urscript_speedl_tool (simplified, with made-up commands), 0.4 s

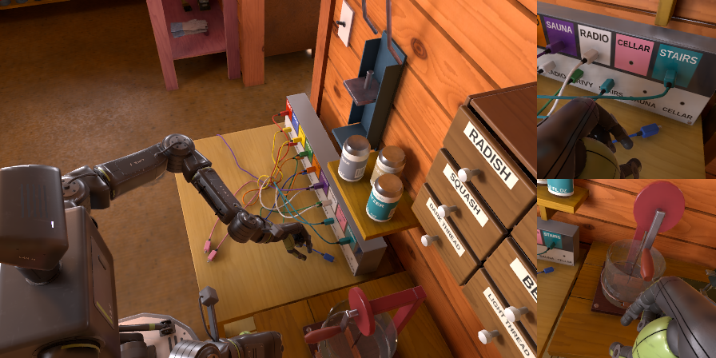R -7 870 280, -2 93 37, 100 0 5, 12, tips 15 28 125, 15 65 125, 6 44 74, -10 41 66, -22 39 59. L 118 1086 595, 53 74 -40, -59 -1 -81, 4, tips 15 -33 123, 16 -61 124, 6 -43 74, -10 -40 66, -21 -39 59. Base. Camera 1125, 1 78 62, 100 -1 0

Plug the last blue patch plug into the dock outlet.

right: speedl(in_tool([0.001, 0.000, 0.000, 0.00, 0.00, 0.00]), a=5)
right: rq_move(223)
right: set_thumb([0.000, 0.000, 0.000])
right: set_index([0.000, 0.000, 0.000])
right: set_middle([0.000, 0.000, 0.000])
right: set_ring([0.000, 0.000, 0.000])
right: set_little([0.000, 0.000, 0.000])
left: speedl(in_tool([0.024, -0.084, 0.064, 0.05, -0.01, -0.05]), a=5)
left: rq_move(223)
left: set_thumb([-0.003, 0.034, 0.009])
left: set_index([-0.005, -0.029, 0.009])
left: set_middle([0.000, -0.001, 0.004])
left: set_ring([0.000, 0.000, 0.007])
left: set_little([-0.002, -0.001, 0.004])
set_base([0.000, 0.000, 0.000])
